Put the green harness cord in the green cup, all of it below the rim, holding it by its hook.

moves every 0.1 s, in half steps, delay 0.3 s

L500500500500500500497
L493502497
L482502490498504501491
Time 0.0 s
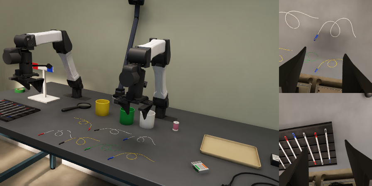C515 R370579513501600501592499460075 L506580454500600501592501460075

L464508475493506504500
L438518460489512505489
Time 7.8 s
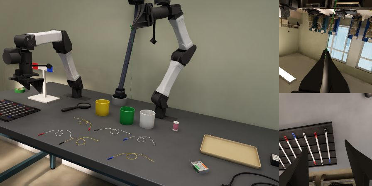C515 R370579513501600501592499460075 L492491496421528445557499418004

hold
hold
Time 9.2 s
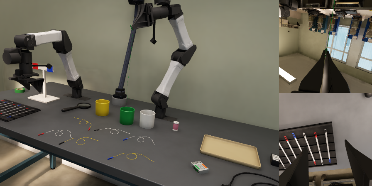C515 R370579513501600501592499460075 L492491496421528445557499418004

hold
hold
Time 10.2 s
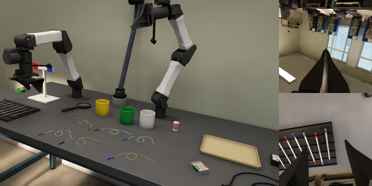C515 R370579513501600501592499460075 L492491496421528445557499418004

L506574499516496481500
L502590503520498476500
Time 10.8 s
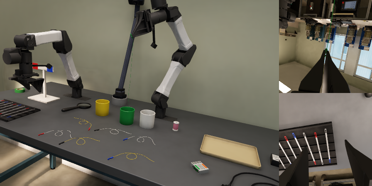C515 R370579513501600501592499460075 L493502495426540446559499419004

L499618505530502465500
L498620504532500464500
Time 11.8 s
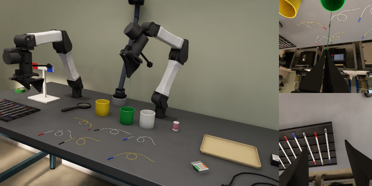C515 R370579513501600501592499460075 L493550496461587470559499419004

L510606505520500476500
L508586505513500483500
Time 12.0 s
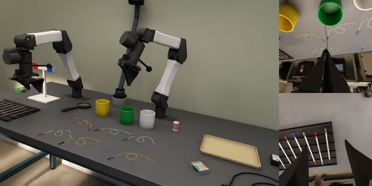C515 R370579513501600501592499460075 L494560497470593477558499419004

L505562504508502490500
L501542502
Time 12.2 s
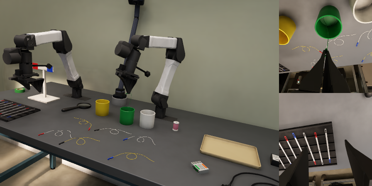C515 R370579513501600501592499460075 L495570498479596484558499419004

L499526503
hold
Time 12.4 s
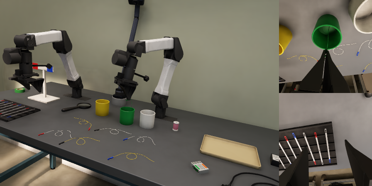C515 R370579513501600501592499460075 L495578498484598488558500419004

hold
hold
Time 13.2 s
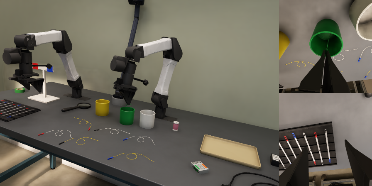C515 R370579513501600501592499460075 L495583498486598490558500418004

L501558502
L501540502
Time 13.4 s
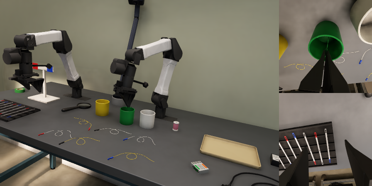C515 R370579513501600501592499460075 L496587498486598490558500418004

L503522501
hold
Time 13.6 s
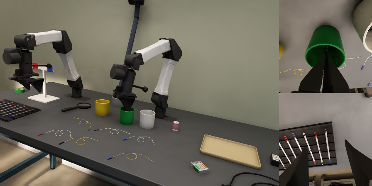C515 R370579513501600501592499460075 L496593498486598490558500418004

hold
L504508502502500499510
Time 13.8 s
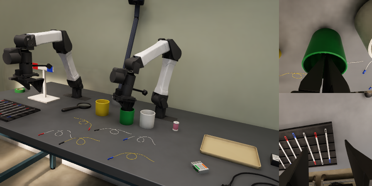C515 R370579513501600501592499460075 L495597498486598489558500418004

L504508502502500499509
hold
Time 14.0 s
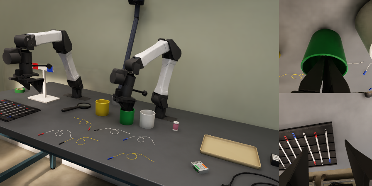C515 R370579513501600501592499460075 L495597498486598489558500418004

L501492502
L498470501
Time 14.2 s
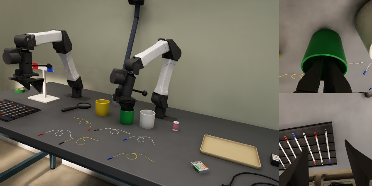C515 R370579513501600501592499460075 L495598498486598489558499418014

L498436501
L493402497499500503540
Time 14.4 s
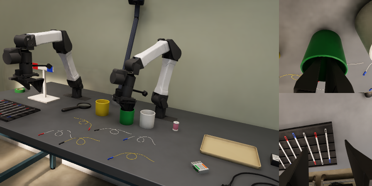C515 R370579513501600501592499460075 L496598498486598490558499418013

L497382499499500503540
L504376507499500503540
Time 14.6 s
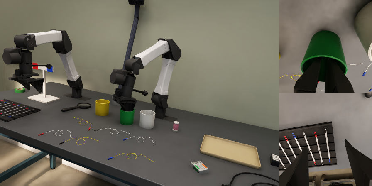C515 R370579513501600501592499460075 L496597499487599490557499418013

L512392512499500503534
L515418512
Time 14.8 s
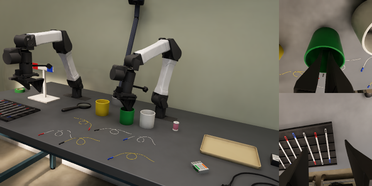C515 R370579513501600501592499460075 L496590499488599491557500418019

L511446510
hold
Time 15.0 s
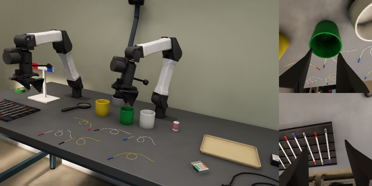C515 R370579513501600501592499460075 L496580499487599491557500418059

hold
hold
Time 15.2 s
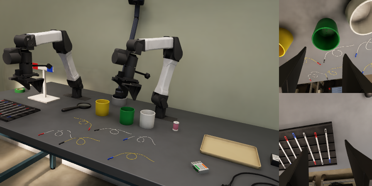C515 R370579513501600501592499460075 L498573499487599490557500418075

hold
hold
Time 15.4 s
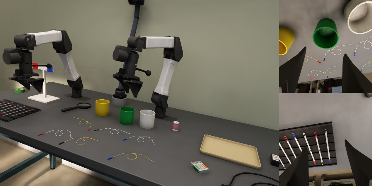C515 R370579513501600501592499460075 L498570500487599491557500418075

hold
hold
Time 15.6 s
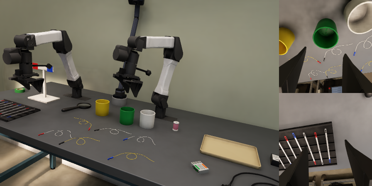C515 R370579513501600501592499460075 L498570500487599491557500418075

hold
hold
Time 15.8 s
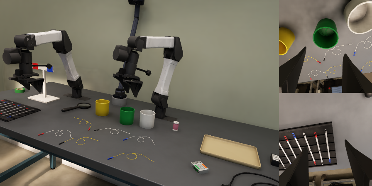C515 R370579513501600501592499460075 L498570500487599491557500418075

hold
hold
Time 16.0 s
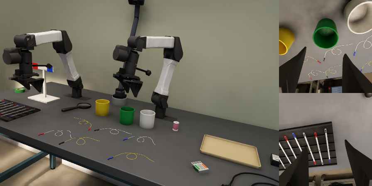C515 R370579513501600501592499460075 L498570500487599491557500418075

hold
hold
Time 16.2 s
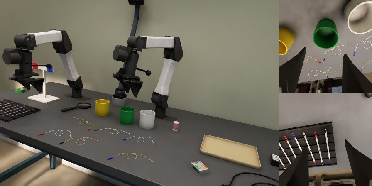C515 R370579513501600501592499460075 L498570500487599491557500418075

done
